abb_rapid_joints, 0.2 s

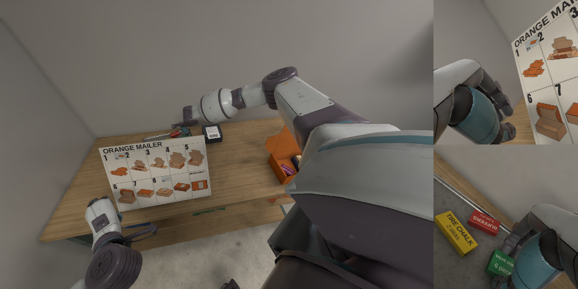R joints 95 51 -111 82 48 -44 74, 814 -399 866, 0 0 -100, 96 -29 0, 35, tips 22 30 153, 30 85 154, 5 86 154. L joints 40 44 -69 137 -33 -88 78, 535 93 982, 61 6 -79, -79 -7 -61, 13, tips 21 -42 153, 30 -75 154, 6 -75 154. Torso joints 541. Base. Head -42 45. Camera 124 -54 1522, 53 -47 -71, -67 -74 0
T_ROB_R: MoveAbsJ [95.1,51.2,-111.2,82.0,47.8,-43.8,74.3], vmax, fine, tool0;
T_ROB_R: g_MoveTo 34.8;
T_ROB_R: Set_thumb [21.7,30.1,152.8];
T_ROB_R: Set_index [29.5,85.1,154.4];
T_ROB_R: Set_middle [5.4,85.5,154.4];
T_ROB_L: MoveAbsJ [39.9,43.9,-69.3,137.0,-33.5,-88.3,78.1], vmax, fine, tool0;
T_ROB_L: g_MoveTo 12.7;
T_ROB_L: Set_thumb [21.3,-41.5,153.5];
T_ROB_L: Set_index [30.0,-74.7,154.5];
T_ROB_L: Set_middle [6.3,-74.5,154.5];
Set_torso [541.1];
Set_base [0.0,0.0,0.0];
Set_head [-42.0,44.9];

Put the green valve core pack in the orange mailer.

T_ROB_R: MoveAbsJ [97.7,53.4,-110.0,85.4,49.9,-46.5,71.4], vmax, fine, tool0;
T_ROB_R: g_MoveTo 19.9;
T_ROB_R: Set_thumb [22.5,42.8,150.1];
T_ROB_R: Set_index [30.1,75.9,152.4];
T_ROB_R: Set_middle [5.6,80.8,153.2];
T_ROB_L: MoveAbsJ [39.9,43.9,-69.3,137.2,-33.6,-88.3,78.1], vmax, fine, tool0;
T_ROB_L: Set_thumb [21.3,-41.4,153.5];
T_ROB_L: Set_index [30.0,-74.6,153.8];
Set_base [0.1,0.1,0.0];
Set_head [-41.8,44.9];
